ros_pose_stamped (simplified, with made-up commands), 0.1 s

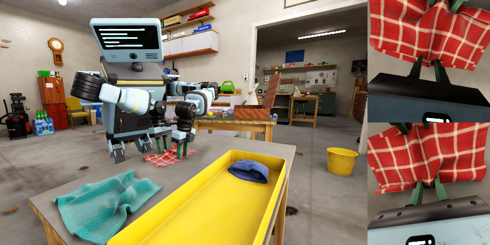R 415 16 14, 16 5 -99, 30 -95 0, 30. L 530 52 14, -12 -4 -99, -30 95 0, 31. Base. Camera 1165 -348 302, -83 54 -18, 55 84 -2
right_pose: {position: {x: 0.4154, y: 0.0158, z: 0.0140}, orientation: {x: -0.985, y: -0.154, z: -0.084, w: 0.011}}
right_gripper: {position: 0.0299}
left_pose: {position: {x: 0.5300, y: 0.0520, z: 0.0143}, orientation: {x: 0.150, y: -0.987, z: 0.010, w: 0.061}}
left_gripper: {position: 0.0308}
base: {forward: 0.0000, left: 0.0000, turn_left: 0.000}

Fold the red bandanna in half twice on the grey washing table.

right_pose: {position: {x: 0.4174, y: 0.0092, z: 0.0110}, orientation: {x: -0.985, y: -0.154, z: -0.081, w: 0.007}}
right_gripper: {position: 0.0202}
left_pose: {position: {x: 0.5317, y: 0.0461, z: 0.0113}, orientation: {x: 0.150, y: -0.987, z: 0.010, w: 0.062}}
left_gripper: {position: 0.0233}
